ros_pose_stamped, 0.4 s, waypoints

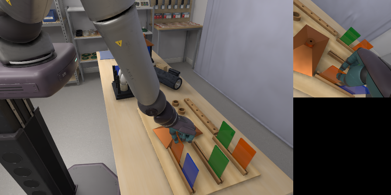R 516 -101 120, 0 0 -100, 97 23 0, 0, tips 15 40 124, 16 55 126, 7 44 68, -10 40 60, -21 40 54. Base. Camera 367 -487 578, 7 82 -56, 100 -8 1
pose: {position: {x: 0.5161, y: -0.1011, z: 0.1205}, orientation: {x: -0.620, y: -0.784, z: 0.001, w: 0.000}}
gripper: {position: 0.0000}
thumb: {thumb_x: 0.0150, thumb_y: 0.0402, thumb_z: 0.1245}
index: {index_x: 0.0161, index_y: 0.0550, index_z: 0.1256}
middle: {middle_x: 0.0065, middle_y: 0.0438, middle_z: 0.0675}
ring: {ring_x: -0.0096, ring_y: 0.0402, ring_z: 0.0597}
little: {little_x: -0.0212, little_y: 0.0398, little_z: 0.0544}
base: {forward: 0.0000, left: 0.0000, turn_left: 0.000}

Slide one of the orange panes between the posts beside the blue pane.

pose: {position: {x: 0.5155, y: -0.0976, z: 0.1517}, orientation: {x: -0.624, y: -0.782, z: 0.001, w: 0.001}}
thumb: {thumb_x: 0.0157, thumb_y: 0.0469, thumb_z: 0.1221}
index: {index_x: 0.0172, index_y: 0.0481, index_z: 0.1233}
middle: {middle_x: 0.0065, middle_y: 0.0449, middle_z: 0.0644}
ring: {ring_x: -0.0106, ring_y: 0.0417, ring_z: 0.0577}
little: {little_x: -0.0212, little_y: 0.0408, little_z: 0.0527}
base: {forward: -0.0001, left: 0.0000, turn_left: 0.000}
